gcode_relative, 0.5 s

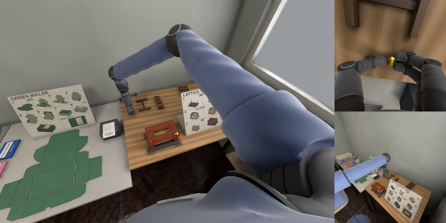R 877 26 831, 0 0 -100, -99 -13 0, 15, tips 0 -21 157, 15 17 159, -15 17 159. Base. Head -19 48. Camera 133 -29 1587, 63 -22 -75, -33 -94 0

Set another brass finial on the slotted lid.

G91 G1 X-0.7 Y0.1 Z8.7 A0.0 B0.0 C0.0 S0.4
M100 (thumb) 0.0 1.0 0.4
M100 (index) 0.0 -1.7 0.0
M100 (middle) 0.0 -1.1 0.1
